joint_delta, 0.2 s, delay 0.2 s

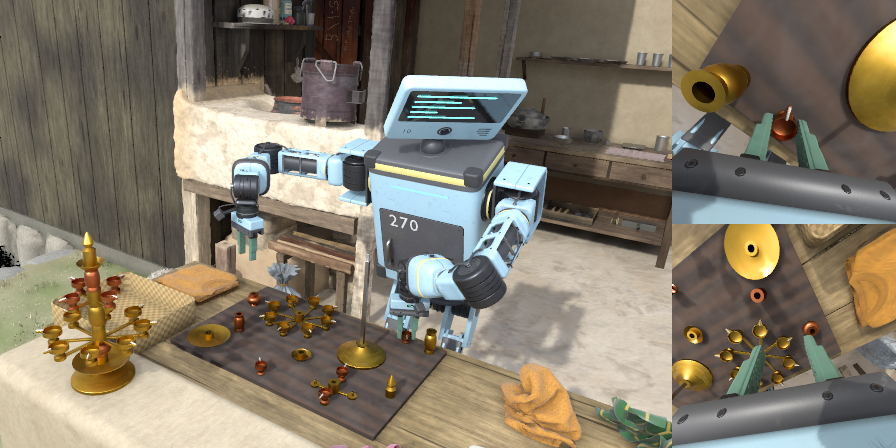R joints 101 89 -86 122 88 -88 -129, 352 -443 237, 0 0 -100, -31 -95 0, 50. L joints 93 6 -123 127 56 -74 -20, 186 27 46, 0 0 -100, 49 -87 0, 30. Torso joints 470. Base. Camera 1514 575 900, -80 -49 -34, -53 84 5

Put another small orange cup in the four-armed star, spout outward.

L535573548477559513509471 B500500500
